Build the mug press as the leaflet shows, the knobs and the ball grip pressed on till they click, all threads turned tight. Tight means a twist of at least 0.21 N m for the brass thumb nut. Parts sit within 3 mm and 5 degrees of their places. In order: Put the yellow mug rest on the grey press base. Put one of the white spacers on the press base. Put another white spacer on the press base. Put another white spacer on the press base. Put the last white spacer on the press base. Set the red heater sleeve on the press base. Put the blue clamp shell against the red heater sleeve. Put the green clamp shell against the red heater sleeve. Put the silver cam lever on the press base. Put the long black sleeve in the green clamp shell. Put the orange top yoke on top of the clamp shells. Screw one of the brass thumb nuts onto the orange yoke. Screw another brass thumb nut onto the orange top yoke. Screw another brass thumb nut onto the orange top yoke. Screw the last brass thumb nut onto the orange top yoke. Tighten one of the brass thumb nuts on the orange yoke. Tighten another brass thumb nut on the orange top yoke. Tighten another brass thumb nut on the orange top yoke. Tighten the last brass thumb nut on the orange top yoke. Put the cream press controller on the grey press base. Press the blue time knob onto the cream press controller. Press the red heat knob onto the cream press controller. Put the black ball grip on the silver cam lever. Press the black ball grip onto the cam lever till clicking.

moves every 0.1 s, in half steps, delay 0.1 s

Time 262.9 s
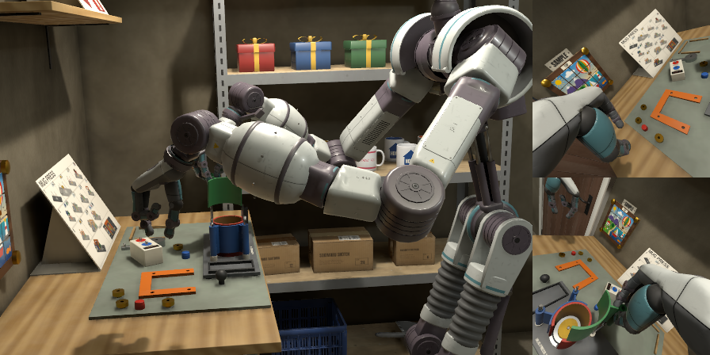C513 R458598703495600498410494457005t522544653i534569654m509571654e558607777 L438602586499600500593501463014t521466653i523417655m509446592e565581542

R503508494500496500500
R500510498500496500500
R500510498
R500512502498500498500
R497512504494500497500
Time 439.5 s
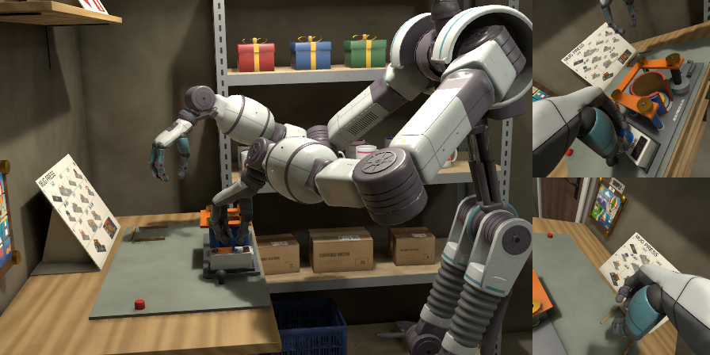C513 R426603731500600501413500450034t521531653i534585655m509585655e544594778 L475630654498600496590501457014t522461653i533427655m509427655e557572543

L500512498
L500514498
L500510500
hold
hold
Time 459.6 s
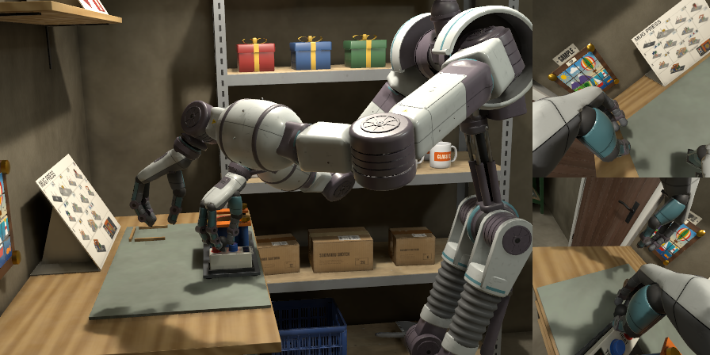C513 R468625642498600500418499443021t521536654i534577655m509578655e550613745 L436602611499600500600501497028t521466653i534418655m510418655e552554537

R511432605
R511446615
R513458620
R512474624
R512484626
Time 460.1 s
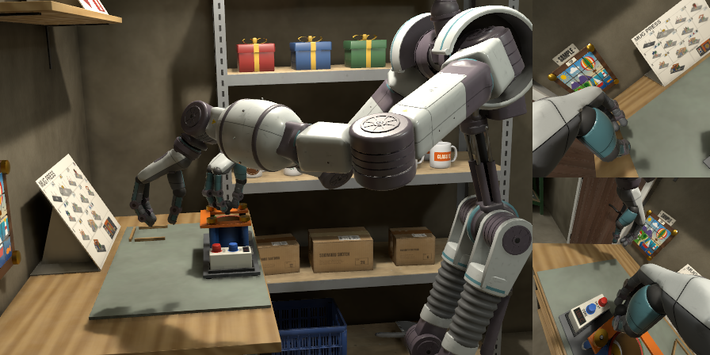C513 R472609673498600500418499443021t521536654i534577655m509578655e554607770 L436602611499600500600501497028t521466653i534418655m510418655e552554537

R511494628
R513502628
R514512626
R512524624
R511538617
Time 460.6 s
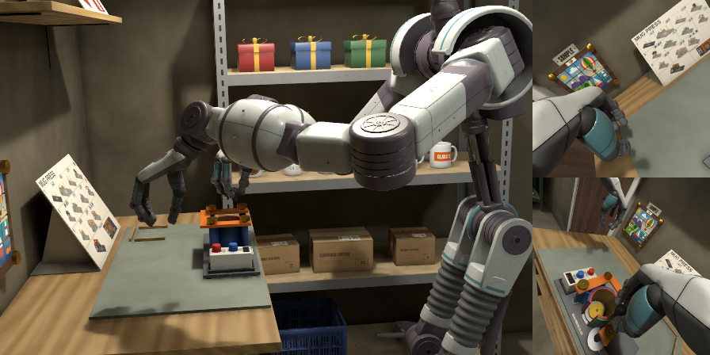C513 R475610702499600500418499443021t521536654i534577655m509578655e565603791 L436602611499600500600501497028t521466653i534418655m510418655e552554537

R512552611
R510570597
R507584578
R504582549
R502568525
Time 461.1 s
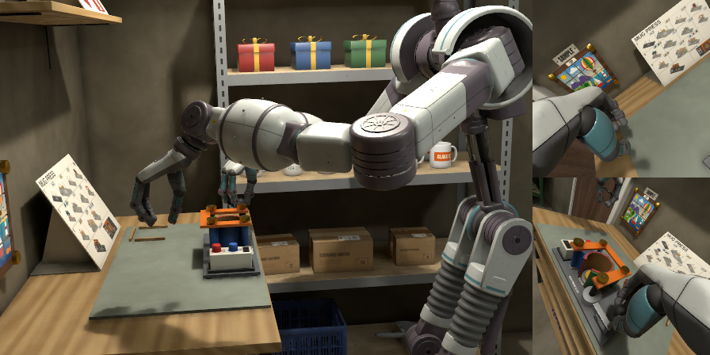C513 R477626727499600500418499443021t521536654i534577655m509578655e585598809 L436602612499600499600501497028t521466653i534418655m510418655e552555537

R501538506
R500514500
hold
hold
R500506498
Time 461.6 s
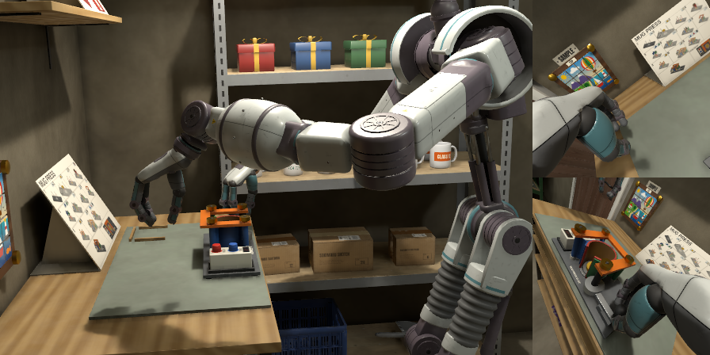C513 R477633729499600500418500443021t521536654i534577655m509578655e589599810 L436602611499600499600501497028t521466653i534418655m510418655e552554537

R501510496
R501514496
R500514498
R500514500t500506498i500497499
R500514500
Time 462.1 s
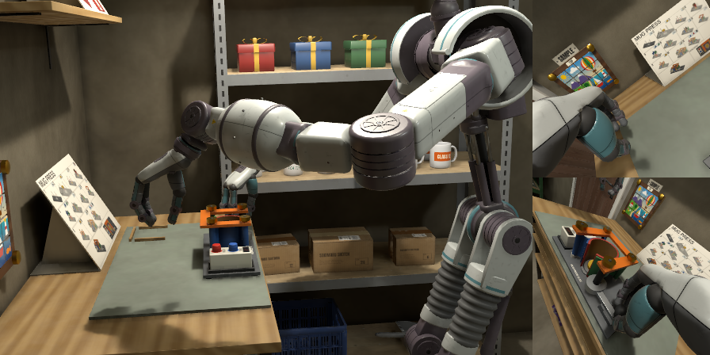C513 R477636728499600501418500443021t521536654i534577655m509578654e590599809 L436602611499600499600501497028t521466653i534418655m510418655e552554537

R500510500
R500506500
hold
hold
Rt500504500i500498500m500498500
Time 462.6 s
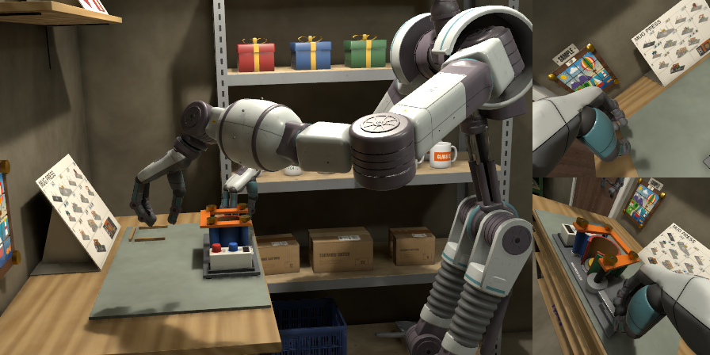C513 R477638728499600501418500443021t521536653i534577655m509578654e590600809 L436602611499600499600501497028t521466653i534418655m510418655e552554537

Rt500501500i500499500m500499500
Rt500499500i500501500m500500499
Rm500501500
Rt500499500i500501500m500501500
Rt500499500i500501500m500501500
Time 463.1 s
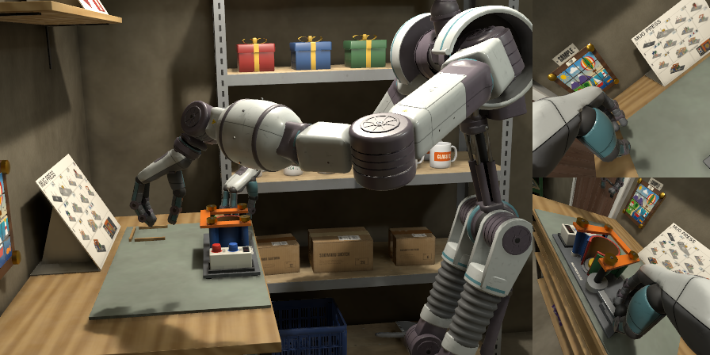C513 R477638728499600501418500443024t521534653i534578655m509580655e590600809 L436602611499600499600501497028t521466653i534418655m510418655e552555537

Rt500497500i500503500m500503500
Rt501495500i500507500m500507500
Rt501497500m500505500
hold
Ri499502500
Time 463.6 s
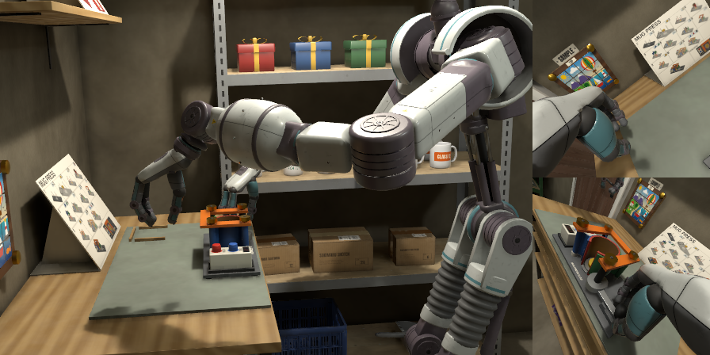C513 R477638728499600501418500443035t521530653i534585655m509586655e590600809 L436602611499600499600501497028t521466653i534418655m510418655e552554537

hold
R500496500
R500482502
R500468502
R502460502
R504466503500500498500
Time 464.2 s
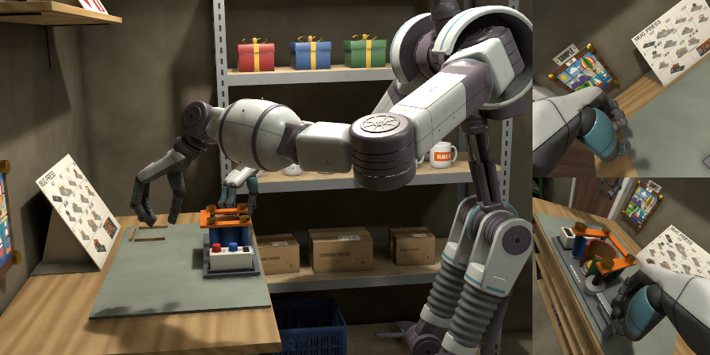C513 R477632728499600500418499443035t521530653i533586655m509586655e589598810 L436602611499600499600501497028t521466653i534418655m510418655e552554537

R502478502
R500492502
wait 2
Rt500502500i500497500m500498500
Rt500505500i500494500m500495500
R500502500t500505500i500494500m500495500
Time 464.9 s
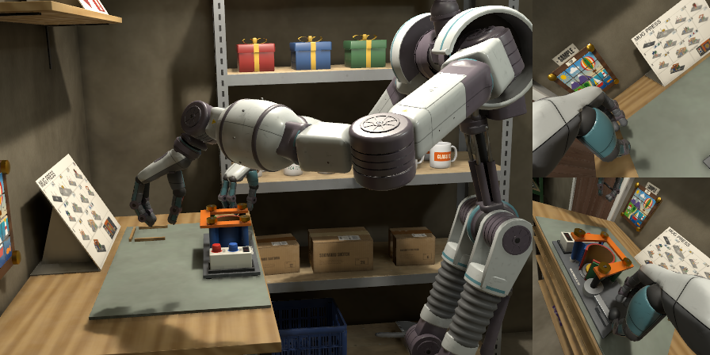C513 R478629729500600501418500443034t521531653i533585655m509586655e588597810 L436602611499600499600501497028t521466653i534418655m510418655e552554537

Rt500505500i500494500m500495500
Rt500504500i500494500m500495500
Rt500504500i500494500m500495500
Rt500504500i500494500m500495500
Rt500504500i500494500m500495500
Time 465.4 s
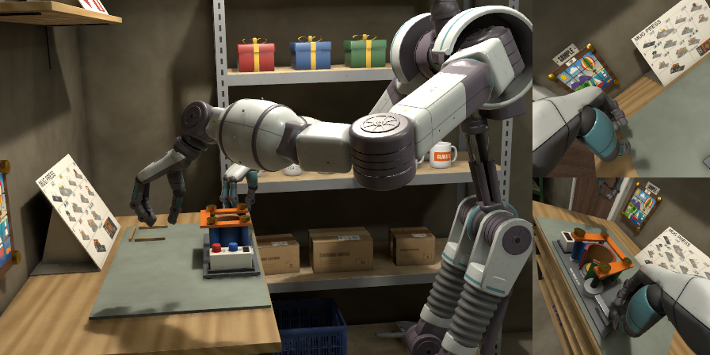C513 R478630729500600501418500443018t522538653i533575655m509577655e588597810 L436602611499600499600501497028t521466653i534418655m510418655e552554537

Rt500504500i500493500m500495500
Rt500504500i500493500m500494500
Rt500505500i500495499m500494500
Rt500505500i500497499m500494500
Rt500505500
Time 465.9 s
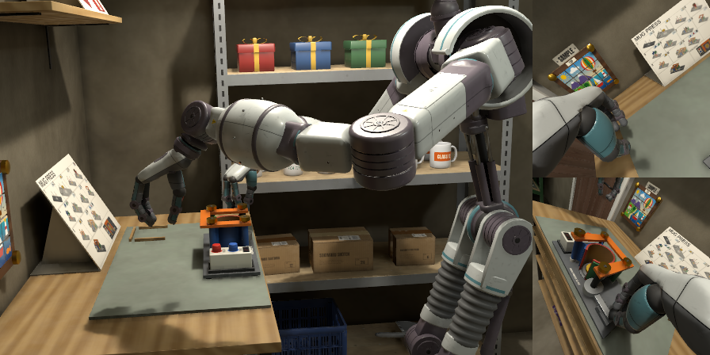C513 R478630729500600501418500443001t522545653i533565655m509568655e588597810 L436602611499600499600501497028t521466653i534418655m510418655e552554537

R500506500t500505500
R500512500t500501499m500499499
R500518500t501511496i499494498m499494497
R500520500t503525489i497487495m498487493
R502524500t503530486i496485493m498486492
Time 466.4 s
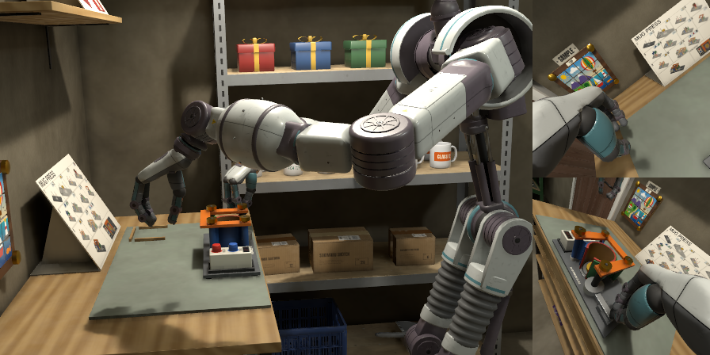C513 R478631729500600501418500443000t522550652i534564654m509564654e589598810 L436602611499600499600501497028t521466653i534418655m510418655e552554537

R504532503t503522491i497490495m499491495
R504538503t502513495i498494498m501496498
R501542504t504526488i497487495m502491495
Rt506537480i494478490m500483490
Rt505534482i494480490m499486492
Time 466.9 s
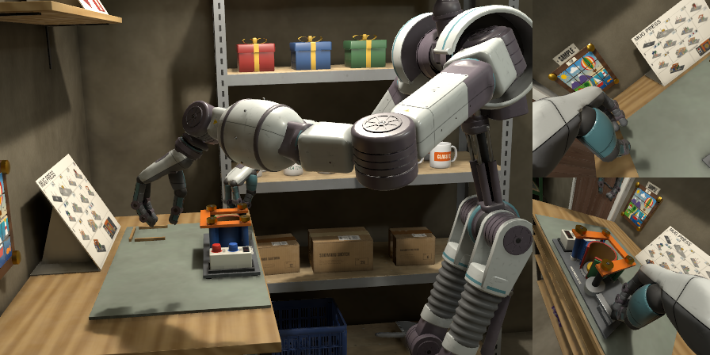C513 R478633729499600500418499443000t522554651i534564655m508560652e589598810 L437602611499600500600501497028t521466653i534418655m510418655e552555537

R500526502t504529486i494483492m498488494
R500514502t503525488i495485493m499491495
R500504502t502521491i496487494m499493496
R500494502t501517493i496489495m499495497
R500484502t501512496i497491497m500497499
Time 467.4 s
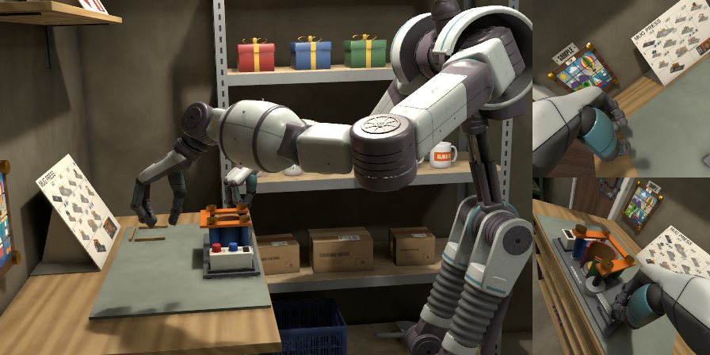C513 R478633729500600500418500443000t523555651i535564655m508559652e589598810 L436603611499600499600501497028t521466653i534418655m510418655e552555537

R498478502t500510496i497493497m500498499
R500484500t500512495m499497498
Ri497492496
Rt501514494i497491496m499496497
Ri497490496m500495497
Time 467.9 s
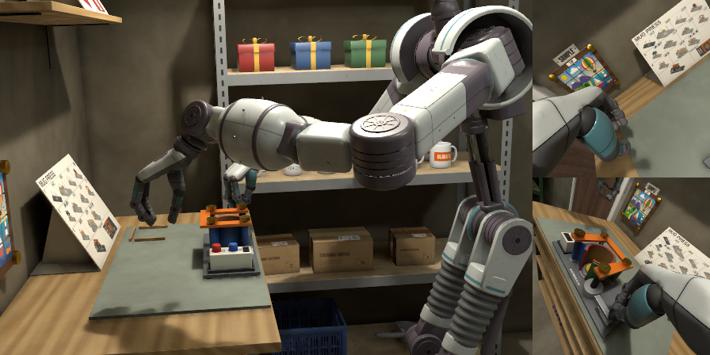C513 R478629729500600501418500443000t522555651i534564654m508560652e588597811 L436602611499600499600501497028t521466653i534418655m510418655e552554537

hold
R500502500t501505498i499498498m501503500
R500504500t499487501i501512500m501517502
R500506500t499474502i502516500m500522502
R500508500t499473502i503521501m500521502
R500520500i500514501m499514502
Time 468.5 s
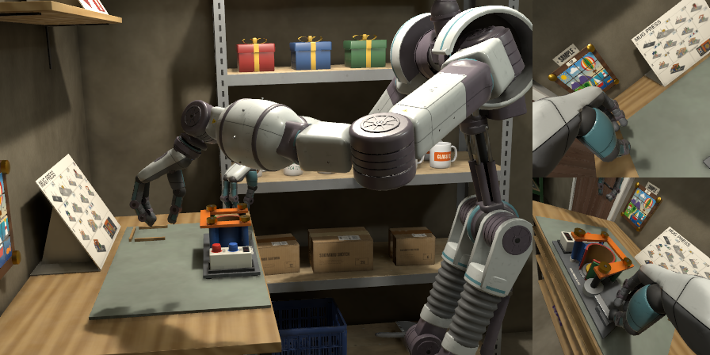C513 R478630729500600501418500443027t522534653i535581655m509581654e588597811 L436602611499600499600501497028t521466653i534418655m510418655e552554537

R500532500t500494500m500507501
R500540500t500499500i498501499
R498536498
R500524498
R500510500
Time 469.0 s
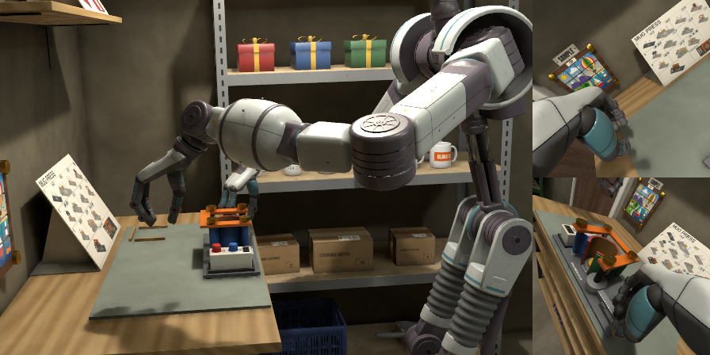C513 R478638729500600501418500443039t522528653i534587654m509588655e590599809 L436602611499600499600501497028t521466653i534418655m510418655e552554537

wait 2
Rt499501500m500498499
Rt499504500i500496500m500494499
Rm500495500
Rt500504500m500496500
Rt500503500i500496500m500496500
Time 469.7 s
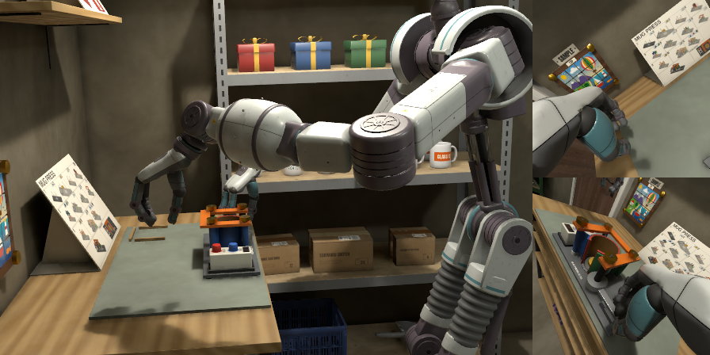C513 R478638729500600501418500443032t521531653i534584654m509583654e590599809 L436602611499600499600501497028t521466653i534418655m510418655e552554537

Rt500503500m500495500
Rt500503500i500496500
Rt500503500i500496500m500501500
Rt500503500i500501500
Rt500503500
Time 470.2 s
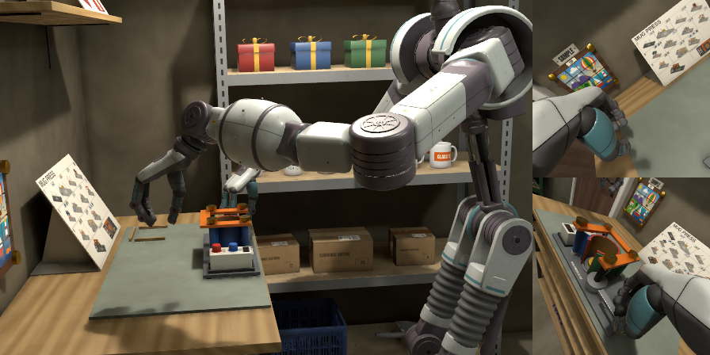C513 R477638729500600501418500443024t521537653i534581654m509581655e590600809 L436602611499600499600501497028t521466653i534418655m510418655e552554537

Rt500500501
Rt500501500i499497500m500498500
Rt501505499i499495500m500496499
Ri499495499
R500500500t500506499i500495499m500495499
R500498500t500506498
R500496500
R500494500
R500492500
R502492500
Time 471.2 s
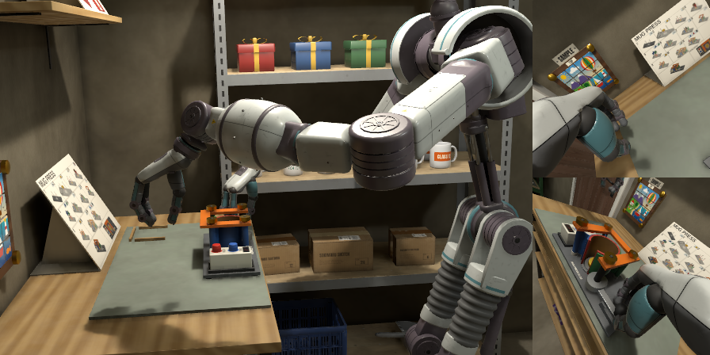C513 R477638729500600501418500443021t521537653i534579655m509579655e590600809 L436602611499600499600501497028t521466653i534418655m510418655e552554537

R502492500
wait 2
R500494500t501505499i499497499m500497498
R500492500t500502500i500499500m500499500
Rt500499500i500501500m500501500
R502490500
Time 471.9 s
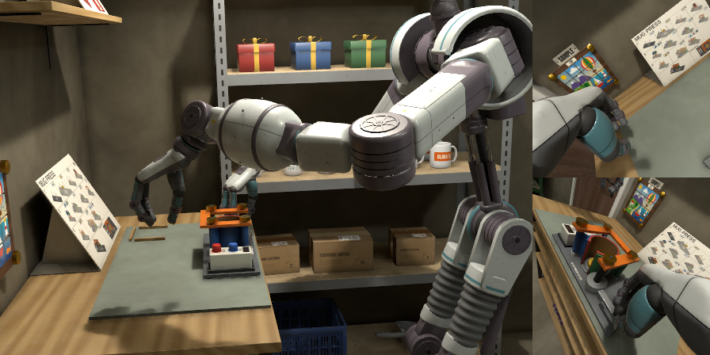C513 R477637729500600501418500443023t521537653i534580655m509580655e590599809 L436602611499600499600501497028t521466653i534418655m510418655e552554537

R502478500t500499500i500501500m500501500e498500500
R498458500i500501500m500501500
R494430499t500496500i500504500m500504500
R488412498t500493500i500506500m500507499
R474400498t500490500i500509500m500509499
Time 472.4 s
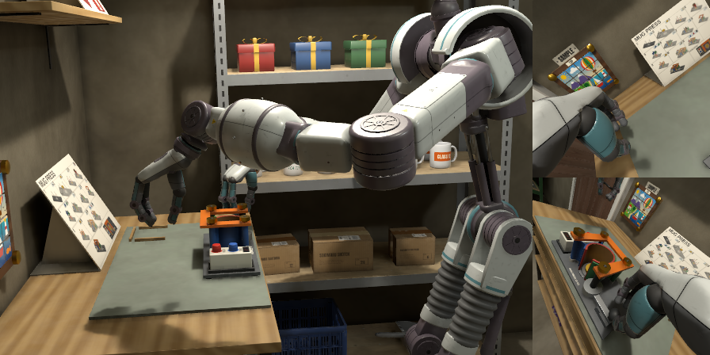C513 R477628729500600501418500443026t521535653i534582655m509582655e587598810 L436602611499600499600501497028t521466653i534418655m510418655e552554537

R460404497t500489500i499510499m500510499
R448430495t500488500i499511500m500510500
R446460493m500508500
R464486496m500504500
hold
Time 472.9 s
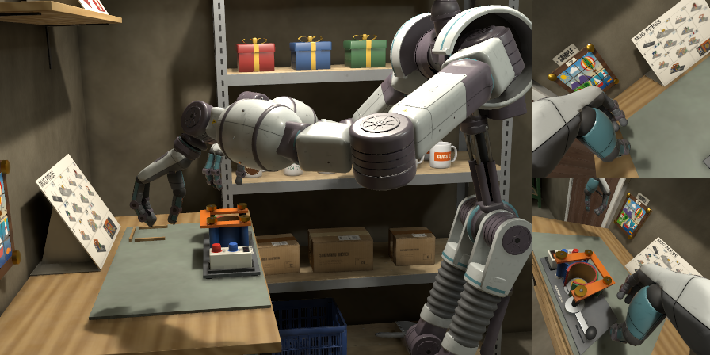C513 R467608728500600501418500443057t521519653i533597655m509597654e573592807 L436603611499600499600501497028t521466653i534418655m510418655e552554537

R500500502
R502498500
hold
hold
hold
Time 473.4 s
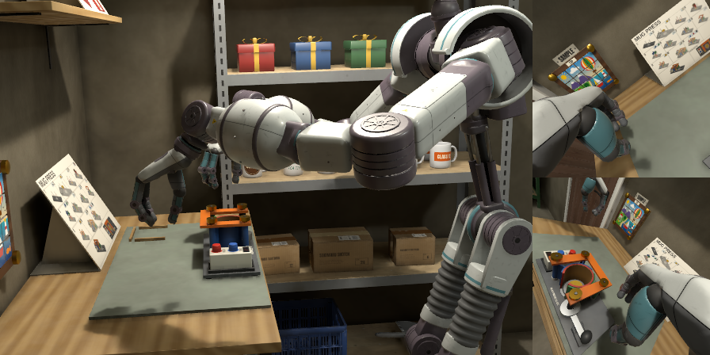C513 R465607728500600501418500443060t521518653i533598655m509598654e571592807 L436602612499600499600501497028t521466653i534418655m510418655e552554537

hold
hold
hold
hold
hold
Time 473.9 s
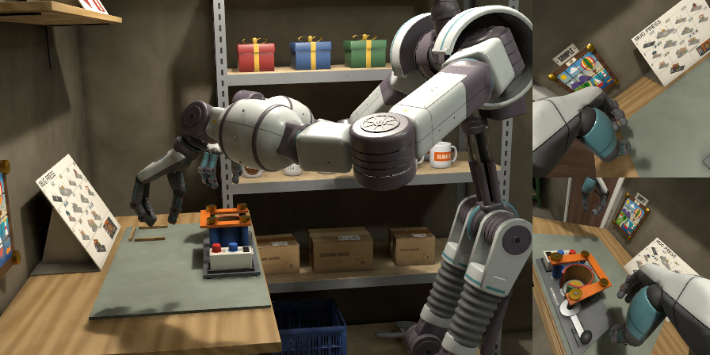C513 R465607727500600501418500443060t521518653i533598655m509598654e571592807 L436602611499600499600501497028t521466653i534418655m510418655e552554537

hold
hold
hold
hold
hold
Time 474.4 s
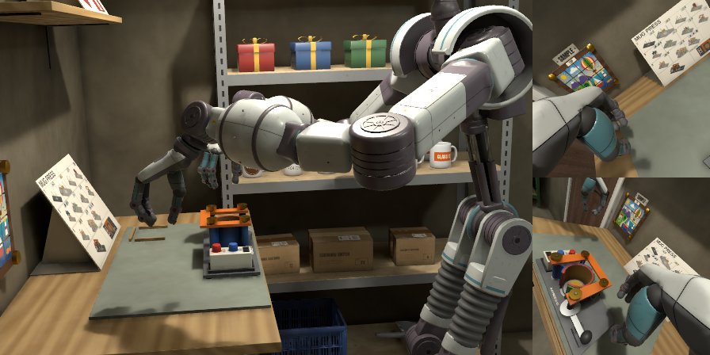C513 R465608727500600501418500443060t521518653i533598655m509598654e571592807 L436602611499600499600501497028t521466653i534418655m510418655e552554537

done
